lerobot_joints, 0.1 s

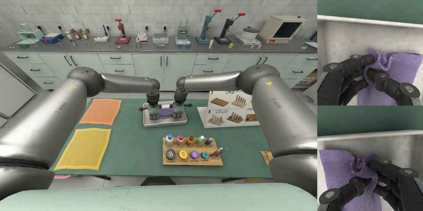R joints 92 20 -122 80 -58 4 -34, 590 -142 24, 6 1 -100, -99 -9 -6, 4, tips 0 -7 141, 23 5 143, 0 15 146, -23 8 144. L joints 90 4 -120 72 -61 5 -14, 579 22 26, 6 1 -100, 99 9 6, 1, tips 0 4 140, 23 -3 143, 0 -15 147, -23 -7 145. Torso joints 782. Base. Camera 133 -2 684, 64 -2 -77, -2 -100 0
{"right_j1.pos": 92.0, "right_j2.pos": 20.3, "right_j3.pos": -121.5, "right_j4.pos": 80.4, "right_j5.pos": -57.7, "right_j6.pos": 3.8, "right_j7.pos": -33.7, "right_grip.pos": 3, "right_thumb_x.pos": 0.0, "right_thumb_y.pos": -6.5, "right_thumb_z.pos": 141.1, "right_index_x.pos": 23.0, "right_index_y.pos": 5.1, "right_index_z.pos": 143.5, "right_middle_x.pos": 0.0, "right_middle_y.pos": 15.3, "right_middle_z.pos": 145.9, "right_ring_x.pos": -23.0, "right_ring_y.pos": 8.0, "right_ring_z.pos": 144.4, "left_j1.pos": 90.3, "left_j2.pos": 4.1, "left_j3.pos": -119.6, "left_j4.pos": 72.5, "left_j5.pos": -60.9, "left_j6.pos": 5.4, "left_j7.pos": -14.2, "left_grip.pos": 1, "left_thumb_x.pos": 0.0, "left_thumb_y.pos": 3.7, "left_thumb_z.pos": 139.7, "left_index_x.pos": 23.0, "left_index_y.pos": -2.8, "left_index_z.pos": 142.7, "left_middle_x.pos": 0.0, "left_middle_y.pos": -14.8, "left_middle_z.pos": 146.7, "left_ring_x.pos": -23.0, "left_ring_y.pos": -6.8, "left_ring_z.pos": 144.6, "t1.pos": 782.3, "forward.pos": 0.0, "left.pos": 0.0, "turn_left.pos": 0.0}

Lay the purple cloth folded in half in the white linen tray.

{"right_j1.pos": 92.6, "right_j2.pos": 20.6, "right_j3.pos": -121.3, "right_j4.pos": 80.9, "right_j5.pos": -58.2, "right_j6.pos": 4.0, "right_j7.pos": -33.5, "right_grip.pos": 0, "right_thumb_x.pos": 0.0, "right_thumb_y.pos": 13.2, "right_thumb_z.pos": 129.8, "right_index_x.pos": 23.0, "right_index_y.pos": -2.2, "right_index_z.pos": 140.3, "right_middle_x.pos": 0.0, "right_middle_y.pos": -2.8, "right_middle_z.pos": 139.8, "right_ring_x.pos": -23.0, "right_ring_y.pos": -3.0, "right_ring_z.pos": 139.9, "left_j1.pos": 90.7, "left_j2.pos": 4.3, "left_j3.pos": -119.3, "left_j4.pos": 72.9, "left_j5.pos": -61.3, "left_j6.pos": 5.6, "left_j7.pos": -14.1, "left_grip.pos": 0, "left_thumb_x.pos": 0.0, "left_thumb_y.pos": -14.4, "left_thumb_z.pos": 128.6, "left_index_x.pos": 23.0, "left_index_y.pos": 3.2, "left_index_z.pos": 139.7, "left_middle_x.pos": 0.0, "left_middle_y.pos": 3.9, "left_middle_z.pos": 139.4, "left_ring_x.pos": -23.0, "left_ring_y.pos": 3.7, "left_ring_z.pos": 139.8, "t1.pos": 782.1, "forward.pos": -0.1, "left.pos": -0.2, "turn_left.pos": 0.0}
